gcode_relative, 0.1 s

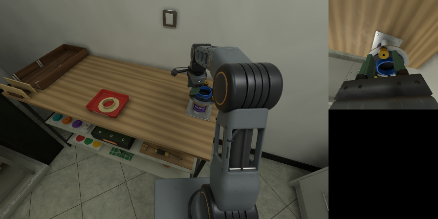R 556 2 176, 2 1 -100, 99 15 2, 44. Base. Head -2 50. Camera 17 164 661, 64 -2 -77, -4 -100 0

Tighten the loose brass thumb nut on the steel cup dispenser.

G91 G1 X-2.9 Y0.7 Z7.6 A2.9 B0.1 C-4.1 S69.6
